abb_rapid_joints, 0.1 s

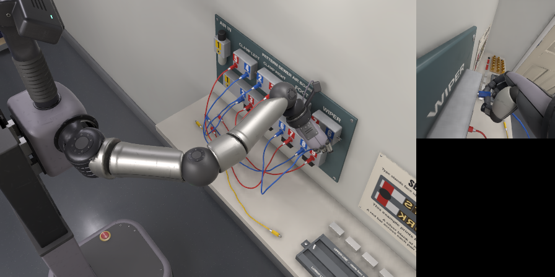R joints 104 58 78 71 55 86 -51, 600 -453 261, 49 -6 -87, -24 -97 -7, 0, tips 7 34 87, 16 47 91, 5 38 53, -9 36 47. Torso joints 776. Base. Camera -102 -914 1269, 36 52 -77, 80 -60 -4
MoveAbsJ [103.5,57.7,77.8,71.3,54.9,85.8,-51.2], vmax, fine, tool0;
g_MoveTo 0.0;
Set_thumb [6.8,34.3,87.0];
Set_index [15.8,46.7,91.3];
Set_middle [5.4,37.7,53.0];
Set_ring [-8.8,36.4,46.9];
Set_torso [775.6];
Set_base [0.0,0.0,0.0];

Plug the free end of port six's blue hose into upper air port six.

MoveAbsJ [102.8,55.9,81.3,63.4,64.8,83.8,-56.7], vmax, fine, tool0;
Set_thumb [19.4,57.6,69.3];
Set_index [22.7,20.4,66.9];
Set_middle [5.4,37.6,53.0];
Set_ring [-8.8,36.2,46.4];
Set_base [-0.1,0.0,0.0];
